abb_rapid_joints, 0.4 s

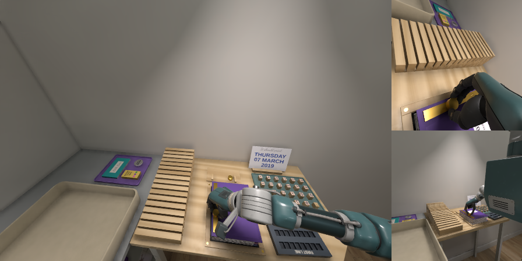R joints 59 62 -79 139 43 -63 45, 390 -83 74, 0 -1 -100, 81 59 0, 16, tips 14 31 124, 24 63 125, 6 61 125, -10 43 56, -22 41 51. Torso joints 647. Base. Camera 142 -5 608, 84 0 -55, 0 -100 0
MoveAbsJ [58.8,62.0,-78.6,138.8,42.6,-62.7,45.4], vmax, fine, tool0;
g_MoveTo 15.9;
Set_thumb [14.5,31.1,123.9];
Set_index [24.1,63.4,125.4];
Set_middle [6.2,60.6,124.6];
Set_ring [-10.0,43.0,55.8];
Set_little [-21.8,41.4,50.7];
Set_torso [646.6];
Set_base [0.0,0.0,0.0];

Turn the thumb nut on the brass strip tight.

MoveAbsJ [50.8,44.4,-73.9,141.3,24.3,-105.7,88.7], vmax, fine, tool0;
g_MoveTo 16.4;
Set_thumb [14.2,30.2,124.0];
Set_index [24.1,64.4,125.4];
Set_middle [6.3,61.7,124.7];
Set_ring [-10.3,42.6,56.0];
Set_little [-21.4,41.4,50.7];
Set_base [0.0,0.1,0.0];
